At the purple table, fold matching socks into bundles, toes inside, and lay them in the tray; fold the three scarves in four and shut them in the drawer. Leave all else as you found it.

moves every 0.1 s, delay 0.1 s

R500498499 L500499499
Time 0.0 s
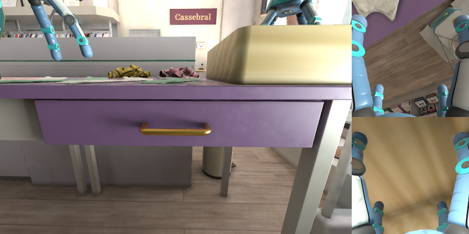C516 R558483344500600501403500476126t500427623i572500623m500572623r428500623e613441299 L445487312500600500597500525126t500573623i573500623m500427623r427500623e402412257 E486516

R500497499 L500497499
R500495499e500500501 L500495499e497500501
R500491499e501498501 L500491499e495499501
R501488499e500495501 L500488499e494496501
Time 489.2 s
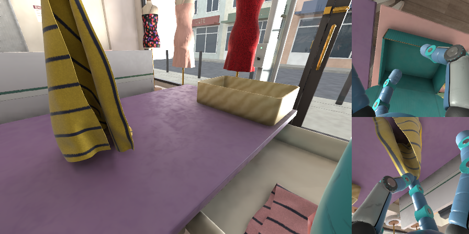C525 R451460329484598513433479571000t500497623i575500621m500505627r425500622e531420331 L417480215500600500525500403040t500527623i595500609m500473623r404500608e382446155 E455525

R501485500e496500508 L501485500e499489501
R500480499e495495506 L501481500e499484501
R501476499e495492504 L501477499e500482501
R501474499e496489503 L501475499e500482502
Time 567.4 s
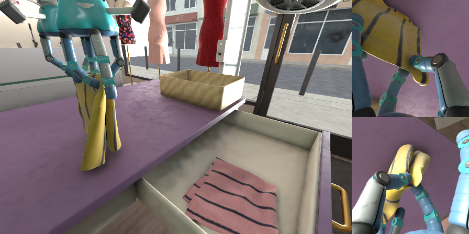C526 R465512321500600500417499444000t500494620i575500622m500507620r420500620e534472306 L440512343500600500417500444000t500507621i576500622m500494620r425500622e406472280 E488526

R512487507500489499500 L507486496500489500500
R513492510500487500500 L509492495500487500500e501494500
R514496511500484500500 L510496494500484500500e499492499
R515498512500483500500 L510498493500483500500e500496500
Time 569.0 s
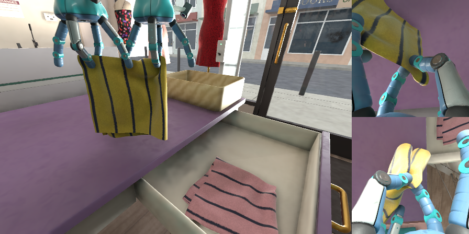C526 R488506342500600500497500400000t500494620i575500622m500506620r420500620e553467312 L456506334500600500497500400000t500507621i576500622m500494620r425500622e409467281 E488526

R503498508501483500500 L513498492500483500500e502493500
R503499507501483500500 L514499491500483499500e504494502
R503500508500483500500 L513500492500483499500
R502499508500483500500 L513499492500483500500
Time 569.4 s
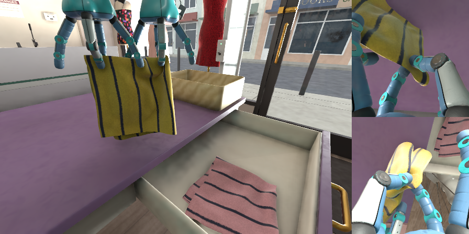C526 R490506346500600500523500403000t500494620i575500622m500506620r420500620e552466312 L462506331500600500523500403000t500507621i576500622m500494620r425500622e410465281 E488526

R502500507500483500500 L513500492500483500500
R502499507500483501500 L513499492501484500500
R503499508501484501500 L513500492501483500500
R503499508501484500500 L514500492500483500500
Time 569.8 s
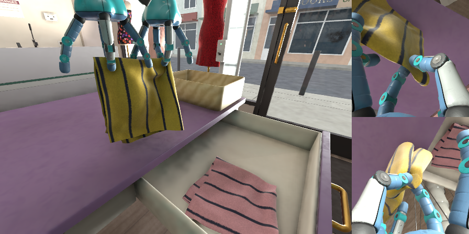C526 R491507349500600499548500412000t500494620i575500622m500506620r419500620e551465312 L468507328500600500547500412000t500507621i576500622m500494620r425500622e413466282 E488526

R503499507500484500500 L513499492500485500500
R501499504500490500500 L507498495500490500500
L502499498
hold
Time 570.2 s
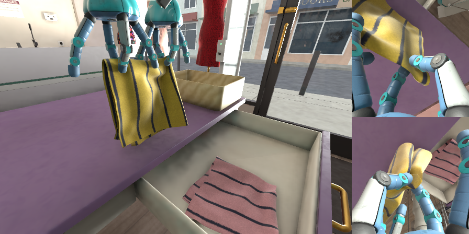C526 R491507353500600500565500424000t500494620i575500622m500506620r419500620e550465312 L473507325500600500565500424000t500507621i576500622m500494620r425500622e415466283 E488526

hold
hold
B499500491
B498500476
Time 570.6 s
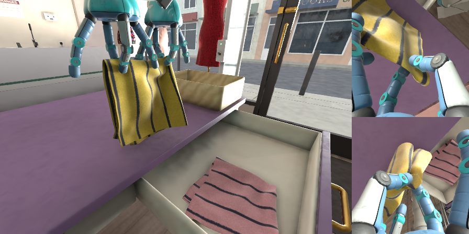C526 R491507353500600500565500424000t500494620i575500622m500506620r419500620e550465312 L473507325500600500566500424000t500507621i576500622m500494620r425500622e415466283 E488526

R502498499 L501498498 B496500458
R503498499 L502498498 B495498446
L502498499 B494497439
B494495439
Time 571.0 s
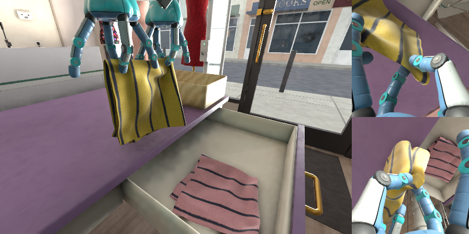C526 R492507353500600500565500424000t500494620i575500622m500506620r419500620e550465312 L473507325500600500565500424000t500507621i576500622m500494620r425500622e415466283 E488526

B496492446
B497490459
B498488477
hold
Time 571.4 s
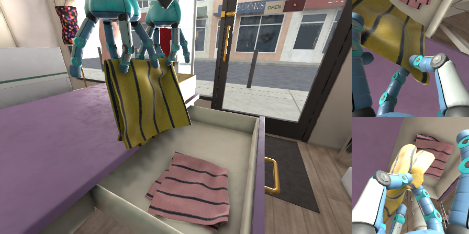C526 R492507353500600500565500424000t500494620i575500622m500506620r419500620e550465312 L473507325500600500565500424000t500507621i576500622m500494620r425500622e416466283 E488526

R499498498 L499498498
hold
hold
hold
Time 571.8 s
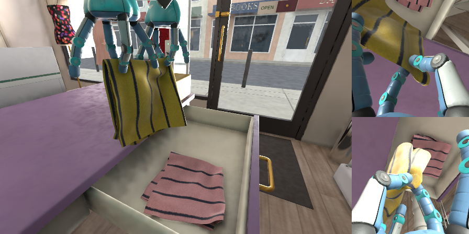C526 R492507353500600500565500424000t500494620i575500622m500506620r419500620e550465312 L473507325500600500565500424000t500507621i576500622m500494620r425500622e415466283 E488526

hold
hold
B500500500
hold
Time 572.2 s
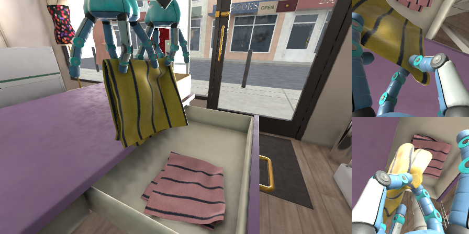C526 R492507353500600500565500424000t500494620i575500622m500506620r419500620e550465312 L473507325500600500566500424000t500507621i576500622m500494620r425500622e415466283 E488526

hold
hold
hold
hold
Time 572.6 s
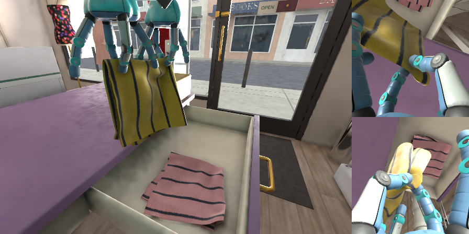C526 R492507353500600500565500424000t500494620i575500622m500506620r419500620e550465312 L473507325500600500565500424000t500507621i576500622m500494620r425500622e415466283 E488526

hold
hold
hold
hold
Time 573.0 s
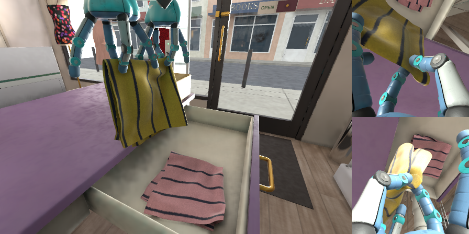C526 R492507353500600500565500424000t500494620i575500622m500506620r419500620e550465312 L473507325500600500565500424000t500507621i576500622m500494620r425500622e415466283 E488526

hold
hold
hold
hold
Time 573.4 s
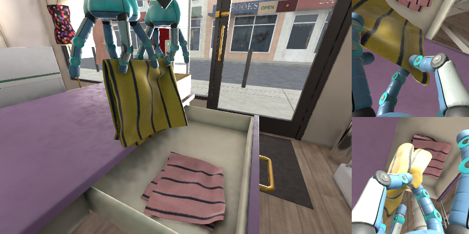C526 R492507353500600500565500424000t500494620i575500622m500506620r419500620e550465312 L473507325500600500565500424000t500507621i576500622m500494620r425500622e415466283 E488526

hold
hold
hold
hold
R498512500501498501500 L500512499501498500500
